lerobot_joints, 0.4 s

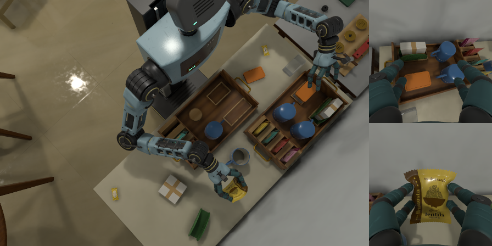R joints 9 40 -15 126 7 -57 130, 577 -246 992, 93 3 -36, 2 -100 -4, 60, tips 19 -38 131, 19 38 131, -19 38 131, -19 -38 131. L joints 9 45 14 118 -117 83 -81, 519 331 1004, 64 -31 -71, -21 -95 23, 94, tips 19 55 131, 19 -55 131, -19 -55 131, -19 55 131. Torso joints 684. Base. Camera 367 -306 2021, -12 10 -99, 69 72 -1
{"right_j1.pos": 8.6, "right_j2.pos": 40.1, "right_j3.pos": -15.4, "right_j4.pos": 125.5, "right_j5.pos": 7.1, "right_j6.pos": -56.9, "right_j7.pos": 130.0, "right_grip.pos": 53, "right_thumb_x.pos": 18.7, "right_thumb_y.pos": -37.7, "right_thumb_z.pos": 131.4, "right_index_x.pos": 18.6, "right_index_y.pos": 38.3, "right_index_z.pos": 131.1, "right_middle_x.pos": -18.6, "right_middle_y.pos": 38.3, "right_middle_z.pos": 131.0, "right_ring_x.pos": -18.6, "right_ring_y.pos": -38.2, "right_ring_z.pos": 131.2, "left_j1.pos": 8.7, "left_j2.pos": 44.9, "left_j3.pos": 14.0, "left_j4.pos": 118.0, "left_j5.pos": -117.0, "left_j6.pos": 83.0, "left_j7.pos": -81.3, "left_grip.pos": 84, "left_thumb_x.pos": 18.9, "left_thumb_y.pos": 55.2, "left_thumb_z.pos": 131.2, "left_index_x.pos": 18.6, "left_index_y.pos": -55.2, "left_index_z.pos": 131.3, "left_middle_x.pos": -18.6, "left_middle_y.pos": -54.9, "left_middle_z.pos": 131.4, "left_ring_x.pos": -18.6, "left_ring_y.pos": 54.7, "left_ring_z.pos": 131.4, "t1.pos": 683.6, "forward.pos": 0.0, "left.pos": 0.0, "turn_left.pos": 0.0}

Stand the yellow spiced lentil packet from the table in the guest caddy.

{"right_j1.pos": 6.2, "right_j2.pos": 32.0, "right_j3.pos": -24.7, "right_j4.pos": 128.9, "right_j5.pos": -5.4, "right_j6.pos": -43.2, "right_j7.pos": 127.7, "right_grip.pos": 52, "right_thumb_x.pos": 18.7, "right_thumb_y.pos": -37.5, "right_thumb_z.pos": 131.2, "right_index_x.pos": 18.6, "right_index_y.pos": 36.8, "right_index_z.pos": 131.4, "right_middle_x.pos": -18.6, "right_middle_y.pos": 36.7, "right_middle_z.pos": 131.3, "right_ring_x.pos": -18.6, "right_ring_y.pos": -36.9, "right_ring_z.pos": 131.2, "left_j1.pos": 8.6, "left_j2.pos": 44.9, "left_j3.pos": 14.0, "left_j4.pos": 118.1, "left_j5.pos": -117.0, "left_j6.pos": 83.0, "left_j7.pos": -81.3, "left_grip.pos": 85, "left_thumb_x.pos": 18.9, "left_thumb_y.pos": 55.2, "left_thumb_z.pos": 131.2, "left_index_x.pos": 18.6, "left_index_y.pos": -55.3, "left_index_z.pos": 131.3, "left_middle_x.pos": -18.6, "left_middle_y.pos": -55.0, "left_middle_z.pos": 131.3, "left_ring_x.pos": -18.6, "left_ring_y.pos": 55.1, "left_ring_z.pos": 131.3, "t1.pos": 683.7, "forward.pos": -0.1, "left.pos": 0.0, "turn_left.pos": 0.0}
